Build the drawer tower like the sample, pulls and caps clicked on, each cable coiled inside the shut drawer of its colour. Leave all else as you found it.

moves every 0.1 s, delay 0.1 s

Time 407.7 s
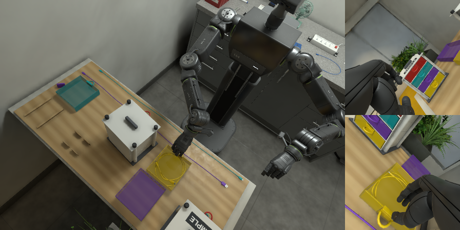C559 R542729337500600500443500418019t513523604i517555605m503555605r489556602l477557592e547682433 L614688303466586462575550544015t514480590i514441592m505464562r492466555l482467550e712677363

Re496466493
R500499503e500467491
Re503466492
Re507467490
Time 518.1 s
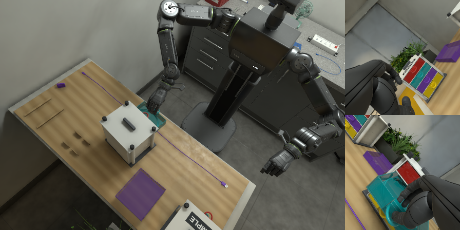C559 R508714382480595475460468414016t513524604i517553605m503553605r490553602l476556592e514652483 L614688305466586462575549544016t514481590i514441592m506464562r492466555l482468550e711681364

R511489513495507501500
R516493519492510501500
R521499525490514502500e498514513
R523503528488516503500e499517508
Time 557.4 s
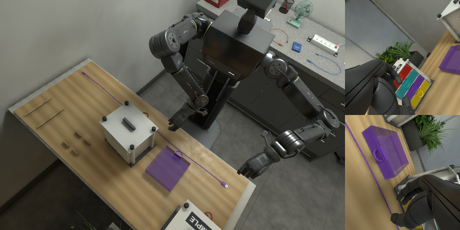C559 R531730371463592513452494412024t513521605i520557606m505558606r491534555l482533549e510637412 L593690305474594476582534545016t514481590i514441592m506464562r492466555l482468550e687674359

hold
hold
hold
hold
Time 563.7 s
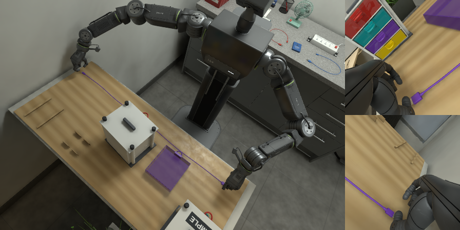C559 R400739459501600500440500420015t514520591i514559591m505537563r492534556l482533549e478666498 L595739305500600500562500578016t514481590i514441592m506464562r492466555l482468550e676693360

Re503510503
R501498500500500501500e502510503
Re502513503
Re502513502
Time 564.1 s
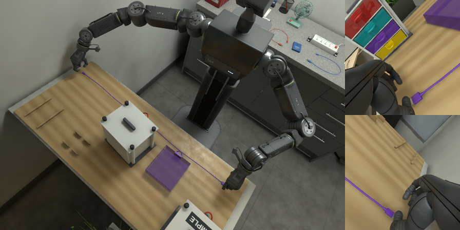C559 R400739459500600500440500420015t514520591i514559591m505537563r492534556l482533549e479671500 L595738305500600500562500578016t514481590i514441592m506464562r492466555l482468550e676693360

Re502514501
Re503514501
Re504514501
Re503517499
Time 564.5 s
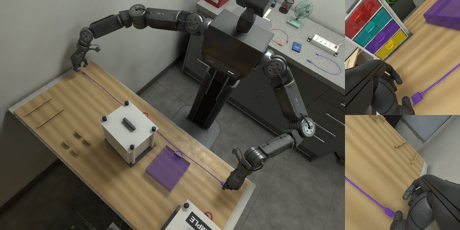C559 R400739459500600500440500420015t514520591i514559591m505537563r492534556l482533549e480674500 L595738305500600500562500578016t514481590i514441592m506464562r492466555l482468550e676693360

Re504518498
Re504519496
Re505520495
Re505521493
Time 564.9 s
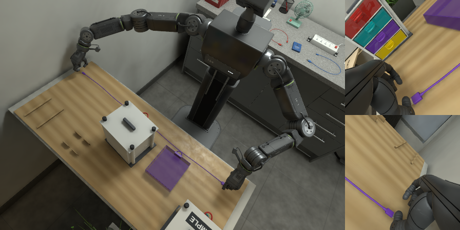C559 R400739459500600500440500420015t514520591i514559591m505537563r492534556l482533549e481680500 L595738305500600500562500578016t514481590i514441592m506464562r492466555l482468550e676693360

R501498501
Re502510495
hold
hold
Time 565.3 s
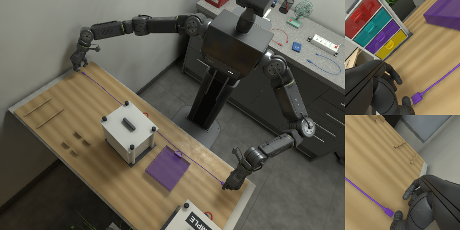C559 R400739459500600500440500420015t514520591i514559591m505537563r492534556l482533549e483685498 L595739305500600500562500578016t514481590i514441592m506464562r492466555l482468550e676693360

R501499500
hold
Rt500502500i500498500
R501502501t500503499i500497499m500500499r500500499 L502502501
R501505501t500501500i500499500 L502506501500501500500
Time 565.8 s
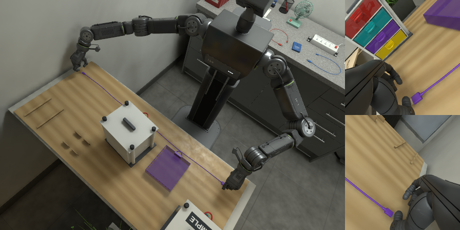C559 R400739459500600500440500420013t514521591i514558591m505537563r492534556l482533549e483686498 L595738305500600500562500578016t514481590i514441592m506464562r492466555l482468550e676693360

R501510501t500504499i501497499 L502512501
R501514501t500499500i500500501 L502517501500502500500
R500518502t500499500m500500501 L502520501500502501500
R500519502r500500501 L502521502500502501500
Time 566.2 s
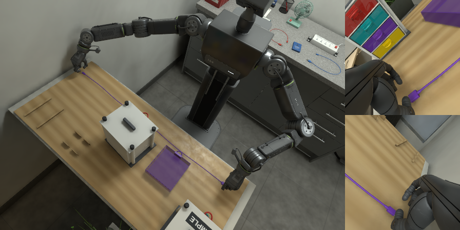C559 R400742459500600500440500420010t515524590i515556591m505537562r492534555l482533549e483687496 L596742305500600500563500578016t514481590i514441592m506464562r492466555l482468550e676694360

R501516501 L501518502
R501512501 L501514501500501500500
R501507500 L501508500
R501504501 L501504500
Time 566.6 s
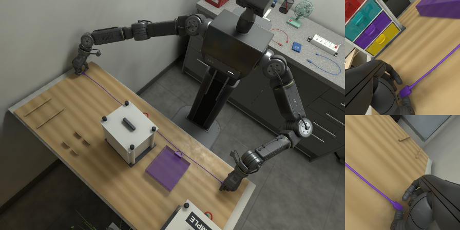C559 R399749459500600500440500420012t514522590i514556592m505537563r492534556l482533549e483689492 L596749305500600500565500576016t514481590i514441592m506464562r492466555l482468550e675696362

hold
L501500501
R501499500500499500500 L501500501
hold
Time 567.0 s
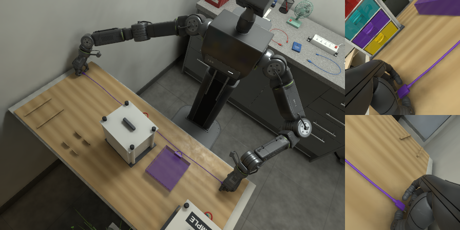C559 R399750460500600500440500420012t514522590i514556592m505537563r492534556l482533549e482690491 L596750305500600500565500576016t514481590i514441592m506464562r492466555l482468550e675697362

hold
hold
Rt500503500i500497500 Lt500498501i500503500
Rt500505500i500495500 Lt500496501i500505500
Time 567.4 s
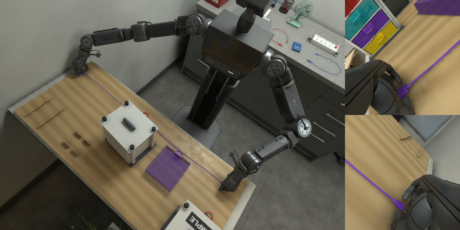C559 R399750459500600500441500419012t514522590i514556592m505537563r492534556l482533549e482689490 L596750305500600500565500576016t514481590i514441592m506464562r492466555l482468550e675697362

Ri501495500 Lt501496500
Ri501494500 Lt501496500i501505500
Rt500502500i501494500 Li501505500
Ri500494500 Lt500498500i500505500
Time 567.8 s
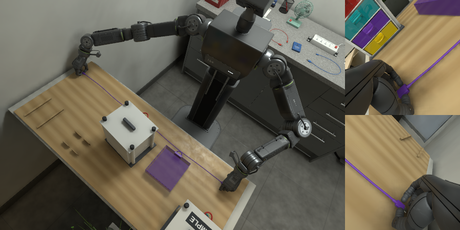C559 R399750459500600500441500419005t514526590i515551592m505537563r492534556l482533549e482689490 L596750305500600500565500576009t514477591i515446592m506464562r492466555l482468550e675697362

Rt500502500 Lt500498500i500505500
Rt501505497i502493496m500500499r500500499 Lt500498498i501503498
R502499501t502513492i503486490m500500497r500500497l501500498 Lt501490494i502510493m500500498r500500498l501499499
Rt503519487i505482484 Lt502482490i504516488m500500497l501499498
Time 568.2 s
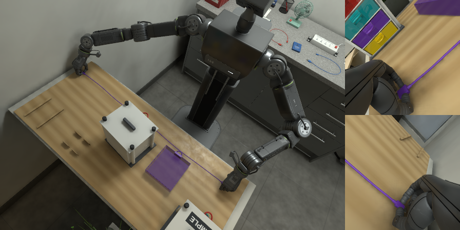C559 R399750459500600500441500419002t515527590i516547592m505537562r492534555l482533549e482689490 L596750305500600500565500576006t514475590i515450592m506464562r492466555l482468550e675697362

Rt502519488i503482485m500500497 Lt502480489i504518487r500500497
Rt502521488i504480484m500500497r500500498l500500498 Lt502479489i504519487m500500497l501500498
Rr500500498 Lm500500497r500500498l500500498
Rt503521487m500500497r500500498l500500498 Lt503479488i504520487r500500498
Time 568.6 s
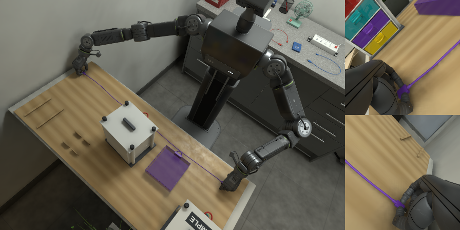C559 R399750460500600500441500419001t515528590i516547592m506537559r492534553l482533547e482690491 L596750305500600500565500576005t515474590i515450591m506464559r492466552l482467547e675697362

Li504520486m500500497r500500498l500500498
Rm500500497r500500498l500501498
Lm500500497r500500498l500499498
hold
